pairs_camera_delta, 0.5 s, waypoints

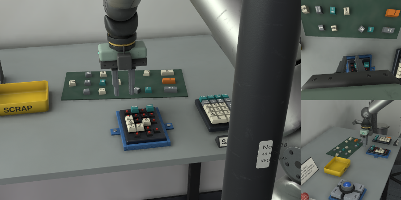R -66 -26 1182, 1 86 51, 98 -9 15, 26. Camera 647, 0 -86 -51

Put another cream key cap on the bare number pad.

position x=-24 y=-55 z=+112 rotation rx=+0.4 ry=+0.4 rz=+1.0
